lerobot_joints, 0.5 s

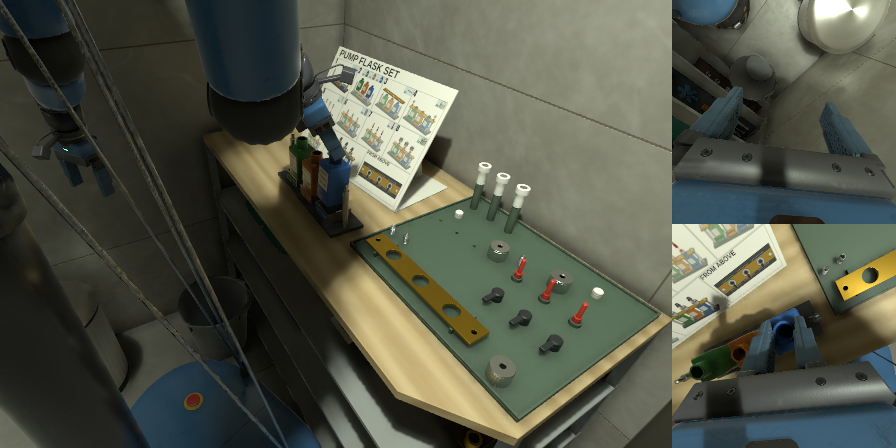R joints -44 10 80 -27 -84 -99, 470 14 897, 39 -26 -89, -58 -81 -2, 26. L joints 78 -3 71 0 -68 -60, 144 510 744, 0 0 -100, -30 95 0, 94. Torso joints 819. Base. Camera -111 -480 1290, 61 51 -61, 66 -75 2
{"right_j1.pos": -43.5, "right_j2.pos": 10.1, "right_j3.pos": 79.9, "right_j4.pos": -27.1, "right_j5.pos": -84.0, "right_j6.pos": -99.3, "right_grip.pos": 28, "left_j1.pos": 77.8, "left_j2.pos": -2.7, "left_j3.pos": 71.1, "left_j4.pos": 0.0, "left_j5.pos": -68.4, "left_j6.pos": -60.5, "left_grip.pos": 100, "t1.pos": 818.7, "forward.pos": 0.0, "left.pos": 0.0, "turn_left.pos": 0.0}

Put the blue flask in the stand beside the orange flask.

{"right_j1.pos": -45.7, "right_j2.pos": 10.6, "right_j3.pos": 77.9, "right_j4.pos": -30.8, "right_j5.pos": -83.8, "right_j6.pos": -96.6, "right_grip.pos": 17, "left_j1.pos": 77.9, "left_j2.pos": -2.6, "left_j3.pos": 71.0, "left_j4.pos": 0.0, "left_j5.pos": -68.4, "left_j6.pos": -60.5, "left_grip.pos": 100, "t1.pos": 818.8, "forward.pos": 0.0, "left.pos": 0.0, "turn_left.pos": 0.0}
